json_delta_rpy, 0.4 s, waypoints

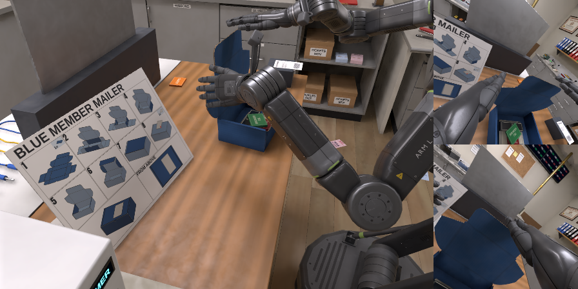R 538 32 273, 40 4 -91, 91 12 41, 30, tips 55 104 74, 27 144 97, 5 154 102, -18 145 98, -40 123 85. L 494 228 244, 14 -90 -41, -96 -23 18, 30, tips 55 -104 74, 27 -144 97, 4 -153 102, -17 -145 97, -40 -123 85. Base. Camera 142 959 637, 40 -70 -59, -87 -49 0

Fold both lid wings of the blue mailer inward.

{"right": {"position": {"x": 17.6, "y": 38.5, "z": -12.1}, "rotation": {"roll": 1.1, "pitch": -3.7, "yaw": -1.8}, "index": {"index_x": 0.0, "index_y": -0.7, "index_z": -0.4}, "middle": {"middle_x": 0.2, "middle_y": -0.2, "middle_z": -0.3}, "ring": {"ring_x": 0.4, "ring_y": -0.6, "ring_z": 0.7}, "little": {"little_x": 0.2, "little_y": -0.4, "little_z": 0.5}}, "left": {"position": {"x": 18.6, "y": -14.1, "z": -21.9}, "rotation": {"roll": -20.1, "pitch": 4.7, "yaw": 9.5}, "thumb": {"thumb_x": 0.6, "thumb_y": 0.4, "thumb_z": 0.6}, "index": {"index_x": -0.1, "index_y": 0.0, "index_z": 0.1}, "middle": {"middle_x": 0.4, "middle_y": 0.0, "middle_z": 0.3}, "ring": {"ring_x": 0.1, "ring_y": 0.0, "ring_z": 0.0}, "little": {"little_x": -0.4, "little_y": -0.5, "little_z": -0.5}}, "base": {"forward": 0.1, "left": 0.2, "turn_left": 0.0}}
